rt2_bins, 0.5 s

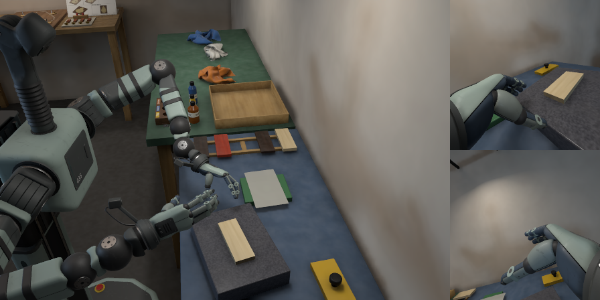R 504 -242 314, 36 92 -13, 87 -28 42, 81, tips 13 -10 103, 18 89 104, 3 90 105, -11 90 102. L 541 -4 99, 19 -65 -73, -97 -1 -24, 74, tips 13 3 105, 18 -84 106, 3 -83 105, -10 -82 102. Base. Camera 633 -869 874, -7 82 -57, 100 6 -3

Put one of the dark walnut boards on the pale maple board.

0 128 128 128 128 128 128 0 128 128 128 128 128 128 128 128 128 128 128 128 100 216 127 129 129 120 23 128 128 128 128 129 128 128 128 128 128 128 128 128 128 128
